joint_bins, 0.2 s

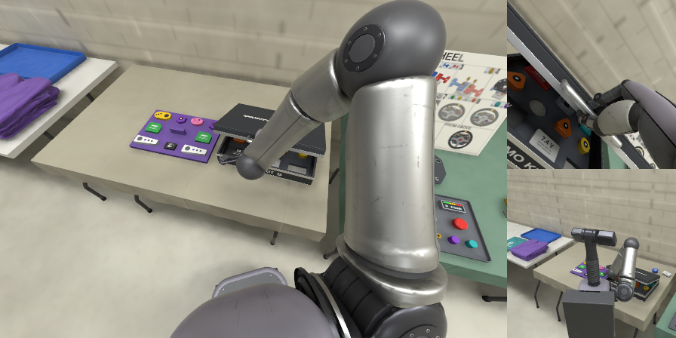R joints 136 10 23 127 51 68 -28, 501 -147 178, 34 -20 -92, 78 -48 40, 0, tips 14 38 103, 21 42 105, 6 39 102, -8 37 47. Torso joints 744. Base. Head -14 57. Camera 121 -20 663, 52 -13 -84, -25 -97 0

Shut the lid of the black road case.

101 119 128 121 118 144 145 0 128 128 128 128 128 128 128 128 128 128 128 128 128 128 128 128 128 128
